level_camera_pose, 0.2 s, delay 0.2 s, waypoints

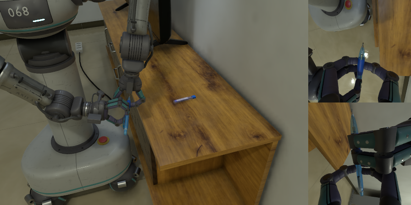R -83 384 501, 98 21 2, 21 -98 -6, 5, tips 0 -10 83, 8 6 84, -8 6 84. L -93 389 538, -21 98 0, 98 21 1, 5, tips 0 10 84, 8 -7 84, -8 -7 84. Camera 493, -3 58 82, 100 6 0
R479596375598521502521402494005t500500500i500500500m500500500 L477597384479598500598521501005t500500500i500500500m500500500

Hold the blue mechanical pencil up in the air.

R479596375598521502521402494000t500506496i500495496m500495496 L477597384478598500598522501000t500498498i500502499m500503499
